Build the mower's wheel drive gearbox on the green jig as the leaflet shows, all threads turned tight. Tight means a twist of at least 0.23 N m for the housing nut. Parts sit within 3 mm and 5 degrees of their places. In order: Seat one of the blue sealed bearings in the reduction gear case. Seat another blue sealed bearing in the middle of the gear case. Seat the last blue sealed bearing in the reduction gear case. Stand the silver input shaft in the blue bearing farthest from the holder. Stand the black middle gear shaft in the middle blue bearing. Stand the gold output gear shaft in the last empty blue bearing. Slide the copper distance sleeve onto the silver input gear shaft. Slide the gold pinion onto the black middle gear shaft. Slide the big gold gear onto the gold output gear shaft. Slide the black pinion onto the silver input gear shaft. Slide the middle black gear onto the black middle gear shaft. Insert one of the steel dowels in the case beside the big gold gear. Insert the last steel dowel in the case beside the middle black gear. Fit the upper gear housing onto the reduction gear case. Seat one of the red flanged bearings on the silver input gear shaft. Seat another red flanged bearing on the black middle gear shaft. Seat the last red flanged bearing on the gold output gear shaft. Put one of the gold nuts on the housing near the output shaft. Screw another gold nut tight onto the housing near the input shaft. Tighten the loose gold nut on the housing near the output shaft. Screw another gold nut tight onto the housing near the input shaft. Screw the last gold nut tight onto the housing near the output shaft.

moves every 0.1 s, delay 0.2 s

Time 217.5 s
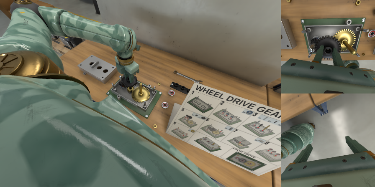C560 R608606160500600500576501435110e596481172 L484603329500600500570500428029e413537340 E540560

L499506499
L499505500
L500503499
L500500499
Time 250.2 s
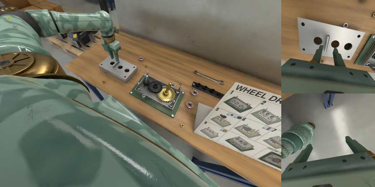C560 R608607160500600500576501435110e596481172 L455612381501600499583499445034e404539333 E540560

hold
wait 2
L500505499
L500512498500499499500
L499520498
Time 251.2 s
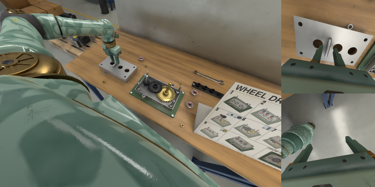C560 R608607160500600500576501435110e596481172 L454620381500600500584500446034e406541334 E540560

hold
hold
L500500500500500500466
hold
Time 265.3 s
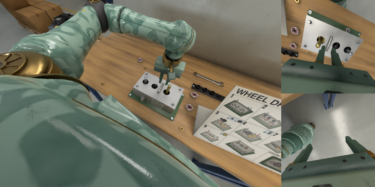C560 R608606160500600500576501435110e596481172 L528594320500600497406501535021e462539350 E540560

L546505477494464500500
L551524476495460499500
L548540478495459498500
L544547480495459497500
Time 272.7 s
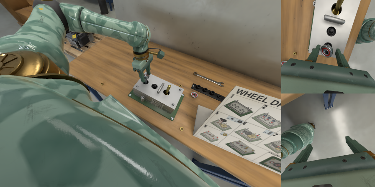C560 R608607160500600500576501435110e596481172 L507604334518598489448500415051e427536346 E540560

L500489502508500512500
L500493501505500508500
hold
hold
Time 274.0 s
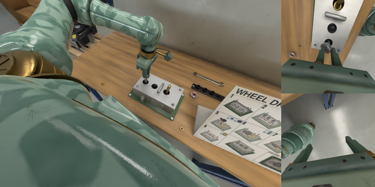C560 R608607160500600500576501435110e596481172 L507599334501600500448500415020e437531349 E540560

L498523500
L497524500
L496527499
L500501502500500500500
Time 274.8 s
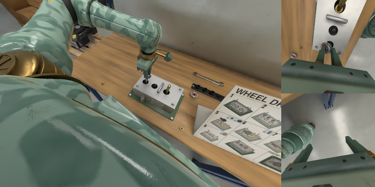C560 R608607160499600500576501435110e596481172 L508601335505600502448504415021e437532348 E540560

hold
L499504500
L498508499
L496513498499500501500
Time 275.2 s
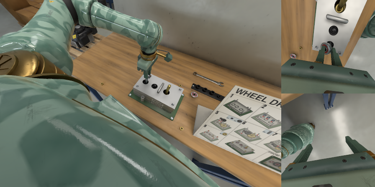C560 R608607160500600500576501435110e596481173 L508601335504600502448504415020e437532349 E540560

L494518498498500502500
L493524498
L492528498498500504500
L491533498497500505500
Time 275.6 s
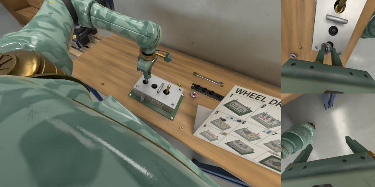C560 R608607161500600501576501435110e596481173 L508601335505600502448504415022e437533350 E540560

L500501503499500500500
hold
hold
hold
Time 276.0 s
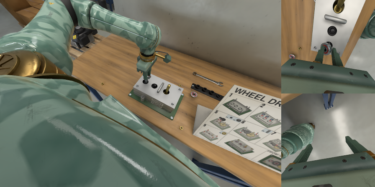C560 R608607161499600501576501435110e596481173 L508601335506600502448504415023e436533350 E540560

hold
hold
hold
L497509500
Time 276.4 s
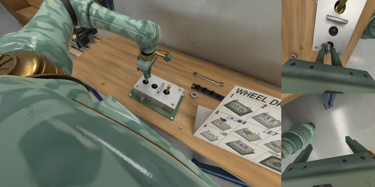C560 R608607160500600501576501435110e596481173 L508601335506600502448505415020e436533349 E540560

L496514499500500502500
L494519498499500504500
L493524499498501504500
L491529499497501505500
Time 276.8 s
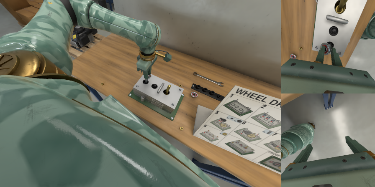C560 R608607160500600501576501435110e596481173 L508601335507600503448506415022e436534349 E540560

L500501503500500500500
L500501503
hold
hold
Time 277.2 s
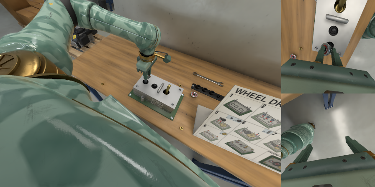C560 R608607160499600501576501435110e596481173 L508602335506600503447506415023e436534349 E540560

hold
L498505498499501502500
L496510497498501503500
L495515496497500503500
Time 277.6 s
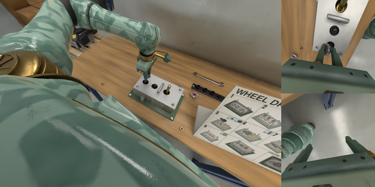C560 R608607160500600500576501435110e596481173 L508602335507600503448506415022e436534349 E540560

L493519496497500504500
L492524497497500504500
L491528497496500505500
L493524497496500504500
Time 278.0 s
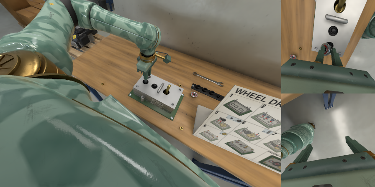C560 R608607161499600501576501435110e596481173 L508602335506600503447505415022e436534350 E540560

L495514498499500503500
L499496500501500500500
L499493501500500499500
hold
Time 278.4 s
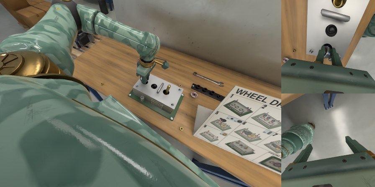C560 R608607160499600500576501435110e596481172 L506610333501600499447500415022e437537349 E540560

hold
hold
L499500499503504498500
L500500499505507497500
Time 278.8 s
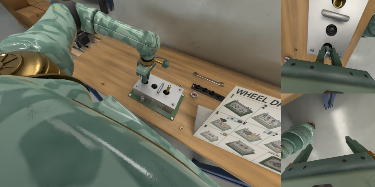C560 R608607160500600500576501435110e596481172 L507609333502600499447500415020e437537349 E540560

L500501499506509496500
L501501499506510496500
L501501499507510496500
L501501500507509496500
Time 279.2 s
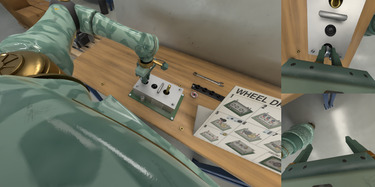C560 R608607160500600500576501435110e596481172 L507609333506600504440507420020e436538349 E540560

L501501499506509496500
L501501499506509496500
L500501499504506497500
L500500500
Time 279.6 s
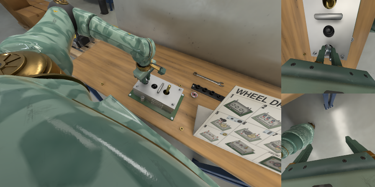C560 R608607160499600500576501435110e596481172 L507609333513598512431518430020e434539348 E540560

hold
L500500500500500500480
hold
hold
hold
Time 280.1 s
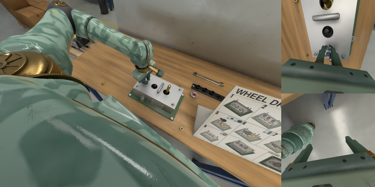C560 R608607160500600500576501435110e596481172 L507610332516597515428522435020e433540348 E540560

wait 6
L500500500
hold
hold
L499499500
L499497500
L499494499
L501492499
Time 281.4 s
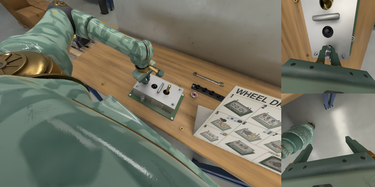C560 R608607160500600500576501435110e596481172 L507610332516598515428522435017e433540348 E540560

L504492500
L508491502
L510491503
L511490503
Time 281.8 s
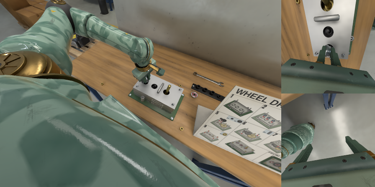C560 R608607160500600500576501435110e596481172 L508607332516598515428522435017e433539348 E540560

L511488504
L510486504
L507485503
L504484503
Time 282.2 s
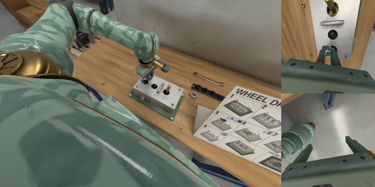C560 R608607160500600500576501435110e596481172 L512603334516598515428522434017e437537349 E540560

L501485501
L500487500
L499492500
hold
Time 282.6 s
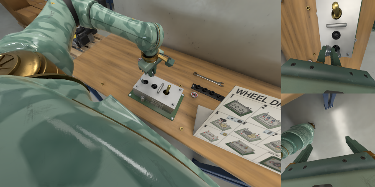C560 R608607160500600500576501435110e596481172 L515597335516597515428522435017e438533349 E540560

hold
hold
L494499508502499499500
L487497518504497497500
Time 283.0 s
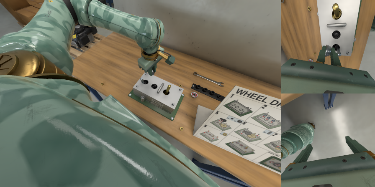C560 R608607160500600500576501435110e596481172 L514595335516597515428522435017e438532349 E540560

L479496527506494495500
L475495533508491493500
L472495539511489491500
L469497544513488489500
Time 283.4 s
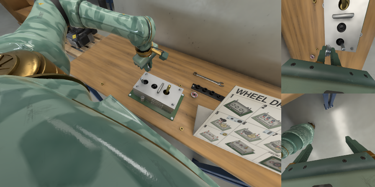C560 R608607160499600500576501435110e596481172 L508594343520595522433530432017e430533347 E540560

L464501547516486488500
L460505549517484486500
L459510548518483485500
L459516545518483486500
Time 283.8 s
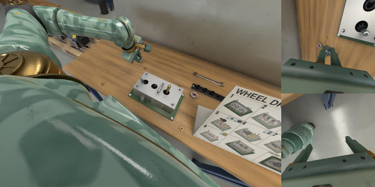C560 R608607160499600500576501435110e596481172 L493594365530583548457556430017e406538335 E540560

L460524540516484487500
L463531536515486488500
L469537529512490490500
L475541522508493493500
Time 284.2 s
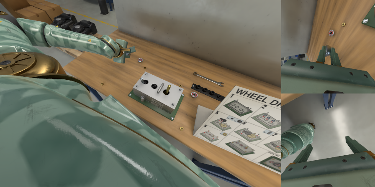C560 R608607160499600500576501435110e596481172 L478602380530565570481576437017e397539328 E540560

L483543514504496496500
L490542508
L495537503e517511514
L498529501e515508512
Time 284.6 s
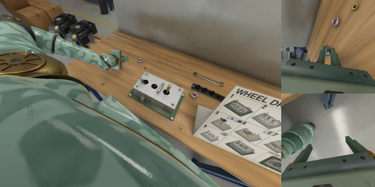C560 R608607160500600500576501435110e596481172 L468618389529555578493583444017e399542329 E540560

L500518501
L500512499
L500507499
L500506499
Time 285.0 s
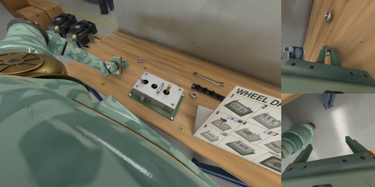C560 R608606160500600500576501435110e596481172 L467629390528555578493583444017e405545333 E540560

L500505500
L500505500
hold
hold
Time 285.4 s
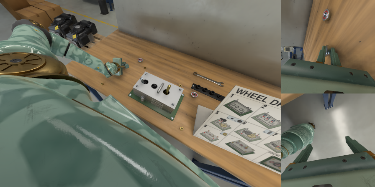C560 R608607160500600501576501435110e596481173 L468631390528554579493584446017e406547335 E540560

L499503500
L499501500497500500512
L500500500
L500499501
L500499501
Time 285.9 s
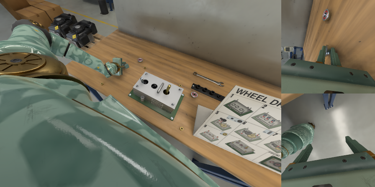C560 R608607160499600500576501435110e596481173 L467631390528555579493583445025e406547334 E540560

L500498502
hold
L500499500
L500499497
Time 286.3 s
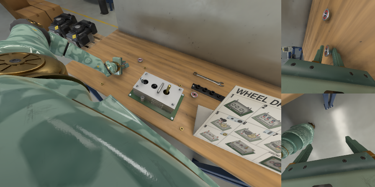C560 R608606160500600500576501435110e596481172 L467630390528556578493582444029e406546334 E540560

L499499495
L499499493
L499500492
L499500490
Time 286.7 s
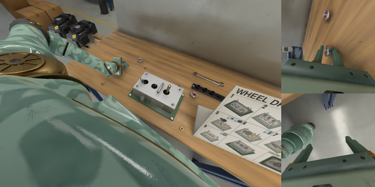C560 R608606160500600500576501435110e596481172 L467630389528556578493582444029e405546334 E540560

L498499489
L498497488
L498495488
L499487491500501500500
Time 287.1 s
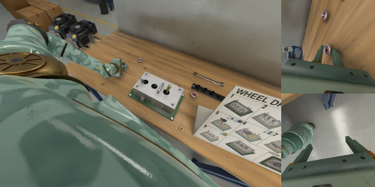C560 R608606160500600500576501435110e596481172 L467630385528556578493582444029e404546333 E540560

L499478495499502501500
L499468497496506505500
L499462495493511510500
L500457493490515513500
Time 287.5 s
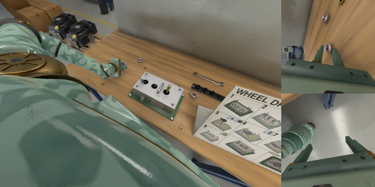C560 R608606160500600500576501435110e596481172 L466625382529556577492582443029e400543330 E540560

Re500500499 L501455491488519514500e480480476
Re500500499 L505456486487522516500e489478486
L509459480486523517500e498483495
L516464473485524519500
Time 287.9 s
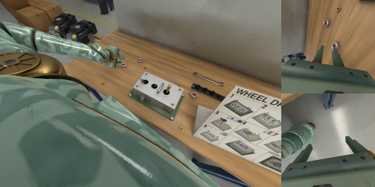C560 R608607160500600500576501435110e596481172 L466608379532570563468571437029e390536319 E540560

L525473462483528521500
L533483452481530523500
L538494447481530523500
L539500448483527521500
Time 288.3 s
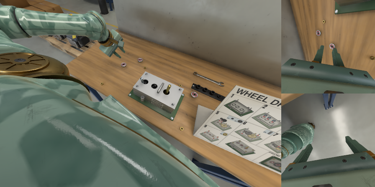C560 R608606160500600500576501435110e596481173 L473592368528589536431545443029e392532321 E540560

L537503452486523518500e558521541
L534504457490518514500e558512533
L531508462494510509500e549509524
L527512468498504504500e538511515
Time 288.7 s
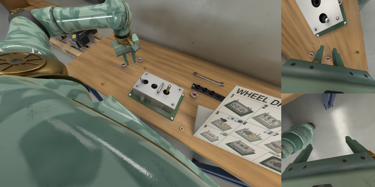C560 R608606160499600500576501435110e596481172 L488591347508600505406510468029e412542338 E540560

L520516478
L512516487
L505511494499500499500
hold
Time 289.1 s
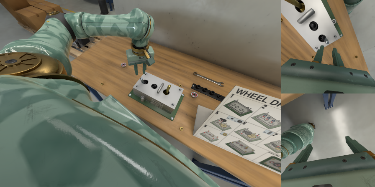C560 R608607160499600500576501435110e596481172 L499596334500600500403500477029e428546346 E540560

hold
L499505500
L498511501
L498515501
